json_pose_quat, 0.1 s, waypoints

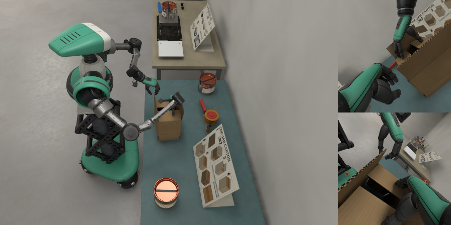R 491 -148 1006, 1 0 -100, 2 100 0, 96, tips 16 -15 122, 21 105 125, 4 106 126, -13 107 122, -29 104 102. L 378 -15 1021, 14 -4 -99, -98 12 -14, 18, tips 15 -30 124, 21 -64 125, 4 -63 125, -13 -63 122, -28 -65 109. Base. Camera 280 -1173 2209, 12 63 -77, 99 -14 4
{"right": {"position": [0.491, -0.148, 1.006], "rotation": [0.006, 0.008, 1.000, -0.001], "gripper": 0.096, "thumb": [0.016, -0.015, 0.122], "index": [0.021, 0.105, 0.125], "middle": [0.004, 0.106, 0.126], "ring": [-0.013, 0.107, 0.122], "little": [-0.029, 0.104, 0.102]}, "left": {"position": [0.378, -0.015, 1.021], "rotation": [0.040, -0.662, 0.746, -0.060], "gripper": 0.018, "thumb": [0.015, -0.030, 0.124], "index": [0.021, -0.064, 0.125], "middle": [0.004, -0.063, 0.125], "ring": [-0.013, -0.063, 0.122], "little": [-0.028, -0.065, 0.109]}, "base": [0.000, 0.000, 0.000]}

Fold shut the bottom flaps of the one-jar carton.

{"right": {"position": [0.491, -0.150, 0.999], "rotation": [0.004, 0.005, 1.000, 0.005], "thumb": [0.017, -0.014, 0.122], "index": [0.021, 0.106, 0.125], "middle": [0.005, 0.105, 0.126], "little": [-0.031, 0.106, 0.101]}, "left": {"position": [0.350, -0.019, 1.025], "rotation": [0.060, -0.646, 0.757, -0.081], "gripper": 0.020, "thumb": [0.015, -0.029, 0.124], "middle": [0.004, -0.064, 0.125], "ring": [-0.013, -0.065, 0.122]}}
